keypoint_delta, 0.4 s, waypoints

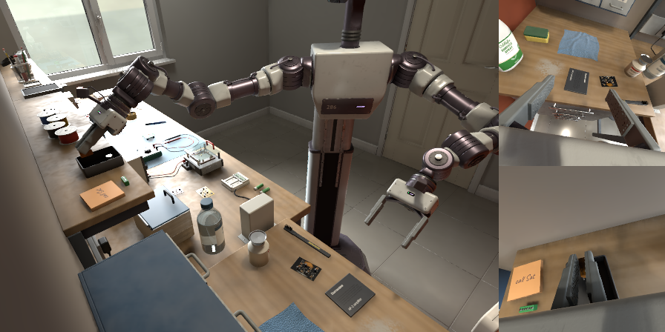R -457 354 658, -63 57 -52, -64 0 77, 12. L 326 574 554, -66 57 -49, -59 0 81, 94. Camera 775, -3 54 84, 100 5 0

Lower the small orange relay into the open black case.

R501504502496502505502502498 L500500500
